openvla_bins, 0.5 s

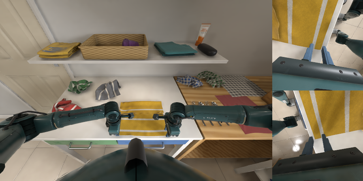R 181 242 563, 0 73 68, 0 -68 73, 28. L -108 237 564, -1 73 69, 1 69 -73, 28. Base. Head 0 43. Camera 1404, 0 -73 -68

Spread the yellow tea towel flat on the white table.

129 132 130 128 128 128 66 129 131 130 128 128 128 65 128 128 128 128 128
